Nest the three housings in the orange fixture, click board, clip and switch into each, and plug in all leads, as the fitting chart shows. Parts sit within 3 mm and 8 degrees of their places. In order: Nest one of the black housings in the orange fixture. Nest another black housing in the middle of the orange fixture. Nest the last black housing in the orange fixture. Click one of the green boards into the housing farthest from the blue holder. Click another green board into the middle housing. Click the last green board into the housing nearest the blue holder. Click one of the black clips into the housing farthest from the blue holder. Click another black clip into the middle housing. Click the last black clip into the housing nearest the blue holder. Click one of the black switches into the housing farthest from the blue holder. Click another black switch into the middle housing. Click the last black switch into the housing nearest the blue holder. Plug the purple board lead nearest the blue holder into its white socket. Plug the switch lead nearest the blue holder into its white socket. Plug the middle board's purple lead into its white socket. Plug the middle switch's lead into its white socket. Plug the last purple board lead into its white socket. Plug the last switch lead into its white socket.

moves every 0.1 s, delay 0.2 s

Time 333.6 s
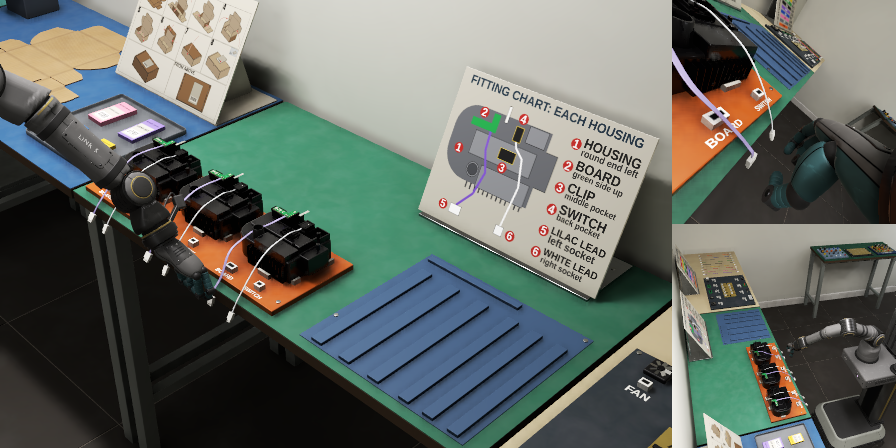C533 R434767605512599511570500428016t514519590i514559592m506537562e350669617

R502491501
R501496500502500498500
hold
hold
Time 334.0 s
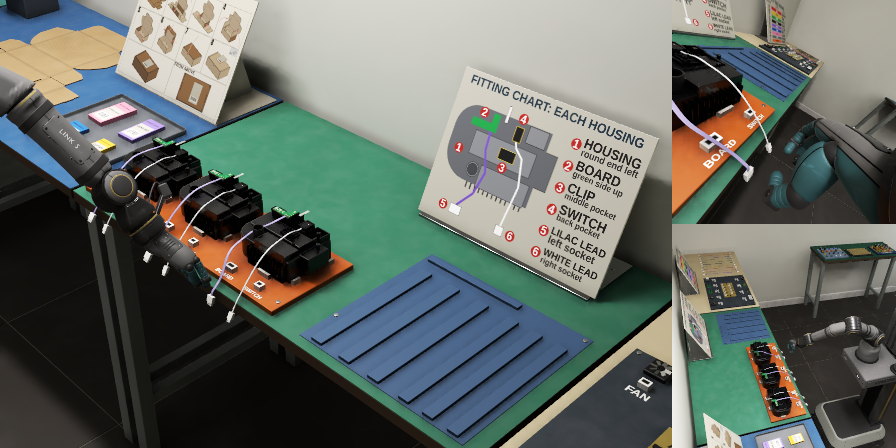C533 R434761605524594524570500428016t514519590i514559592m506537562e345665617

hold
R498500502t500501500i500499500
R497501503
R497501503
hold
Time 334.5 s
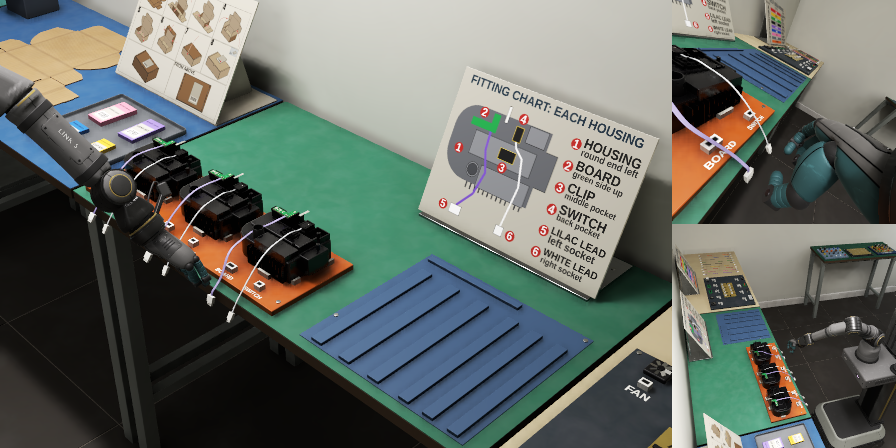C533 R434761605525594524570500428016t514520590i514559591m506537562e345665618

R500500500500501500500
hold
hold
R501502501498500501500
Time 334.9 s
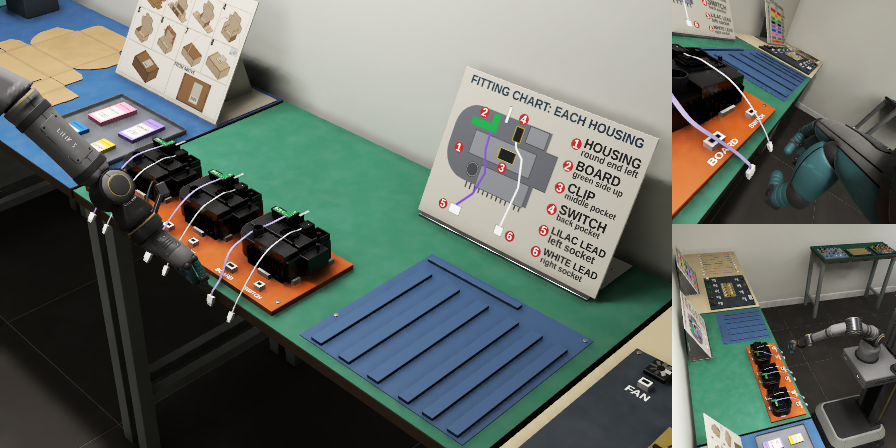C533 R433761606525594524569500428015t514520590i514558591m506537562e344665618

R502506502496501503500
R503512503492501506500
R504517504488502508500e513515503
R504520505486502510500e515519504
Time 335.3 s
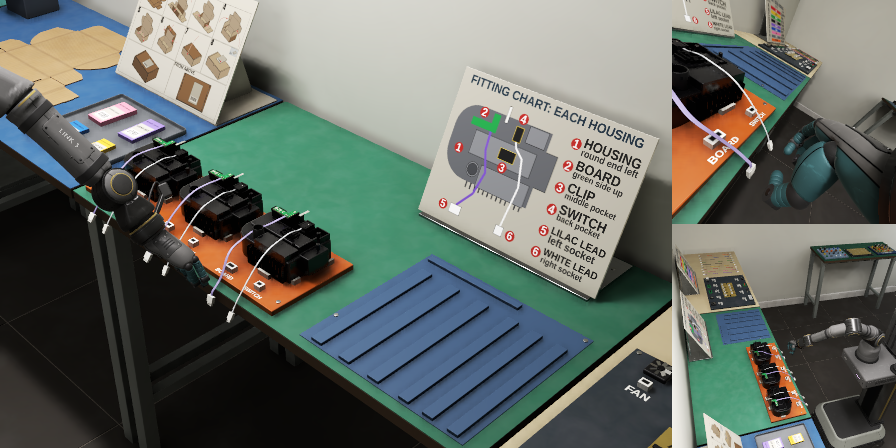C533 R434762606523595521569499427015t514520590i514558591m506537562e345666619

R504520505486503509500e515522505
R503516504489502508500
R502511503492501505500
R502505501495501503500
